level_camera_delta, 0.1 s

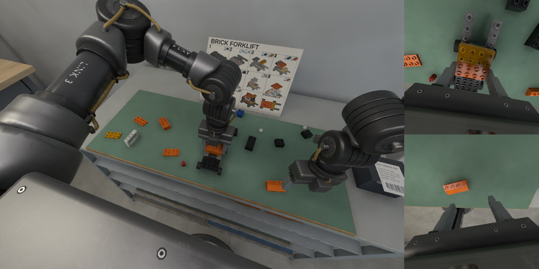R 292 484 184, 0 100 0, 100 0 -6, 70. L 46 510 339, -1 100 0, 95 1 -30, 62. Base. Head 19 52. Camera 584, 0 78 62, 100 0 0

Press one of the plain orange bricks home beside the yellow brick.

R501500502500500500500 L500501500499500500490 B500500500
